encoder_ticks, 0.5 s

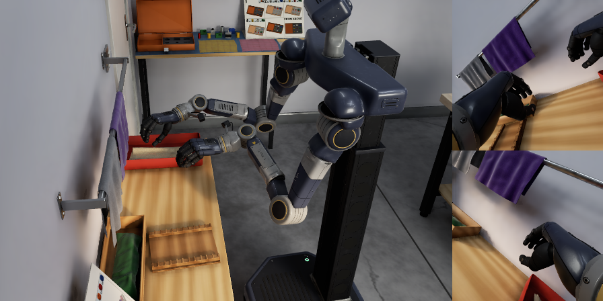R joints 62 30 -60 93 66 -37 -32, 607 -210 172, 56 34 -76, 73 24 64, 23, tips 15 28 125, 21 66 126, 4 66 125, -12 66 121, -28 68 109. L joints -3 27 -64 98 -49 -83 75, 503 -50 173, 65 -2 -76, -75 -15 -64, 22, tips 15 -28 124, 21 -66 125, 4 -66 125, -12 -66 121, -28 -68 109. Torso joints 594. Base. Camera 620 1249 1057, -17 -82 -54, -98 19 1
2751,2391,1371,3102,2798,1625,1689,23,15,28,125,21,66,126,4,66,125,-12,66,121,-28,68,109,2010,2351,1319,3167,1492,1106,2904,22,15,-28,124,21,-66,125,4,-66,125,-12,-66,121,-28,-68,109,594,0,0,2048

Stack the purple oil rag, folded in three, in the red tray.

2752,2391,1371,3102,2799,1624,1688,23,15,28,124,21,66,125,4,66,125,-12,66,121,-28,68,109,2008,2352,1320,3166,1491,1104,2904,22,15,-28,124,21,-66,125,4,-66,125,-13,-66,122,-28,-68,109,594,21,59,2002
